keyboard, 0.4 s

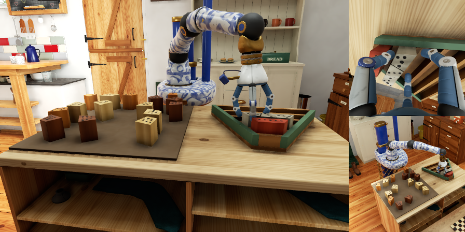R 237 204 652, 9 99 -8, 30 5 95, 69, tips 0 -38 148, 38 21 148, -38 26 148. Base. Camera 285, -1 30 95, 100 2 0

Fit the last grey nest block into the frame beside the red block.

> a6 r20 e2 x3 thumb 0 8 -5 middle -1 -3 -1
